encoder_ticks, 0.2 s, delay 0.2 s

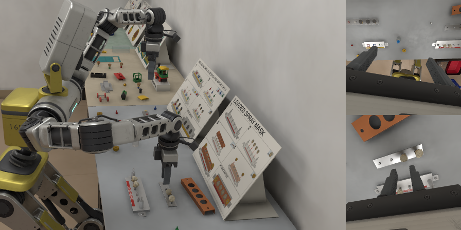R joints 117 40 -116 97 -70 81 40, 461 -191 77, 0 0 -100, 19 -98 0, 28. L joints 155 24 -122 82 -35 102 -134, 380 136 338, 0 0 -100, 0 -100 0, 110. Torso joints 271. Base. Camera 451 -1409 864, 1 91 -41, 100 2 7
3380,2504,732,3153,1248,2967,2500,28,3807,2325,660,2979,1651,3206,526,110,271,0,0,2048

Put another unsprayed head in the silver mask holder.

3374,2481,708,3110,1255,2947,2806,28,3807,2325,660,2980,1650,3206,526,110,271,0,0,2048
